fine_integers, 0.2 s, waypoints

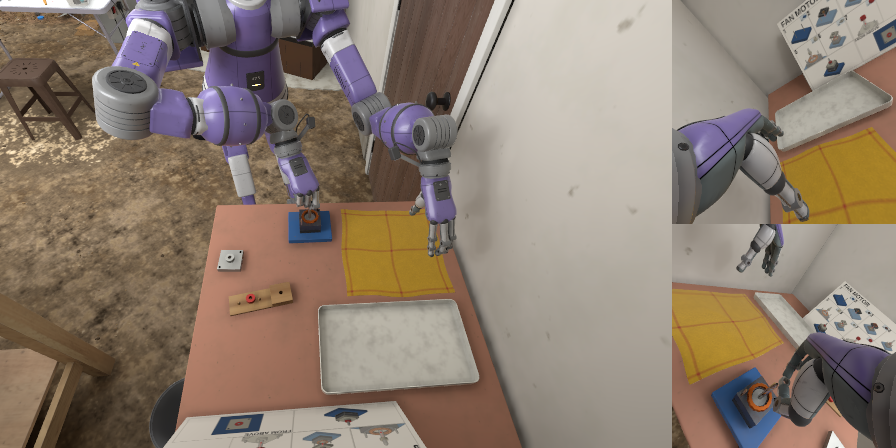R 447 -4 921, 2 0 -100, 100 8 2, 3, tips 18 33 106, 18 58 108, 7 44 64, -10 42 57. L 659 200 961, 0 0 -100, -99 17 0, 96, tips 15 12 123, 21 -106 124, 4 -106 125, -13 -107 122. Base. Camera 960 -206 1564, -52 30 -80, 43 90 6
44690,-358,92073,21195,22989,219,297,1758,3345,10610,1826,5845,10784,668,4439,6417,-1009,4204,5744,65856,20037,96075,-20222,24019,44,9600,1504,1202,12308,2109,-10569,12422,399,-10623,12529,-1254,-10690,12155,0,0,0

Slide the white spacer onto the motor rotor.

44345,225,91971,20991,23268,206,0,1799,3576,10484,1879,5462,10619,669,4448,6419,-1007,4207,5736,65877,20022,96130,-20219,24014,32,9600,1503,1200,12308,2110,-10567,12423,399,-10621,12530,-1255,-10690,12154,-3,-12,-1
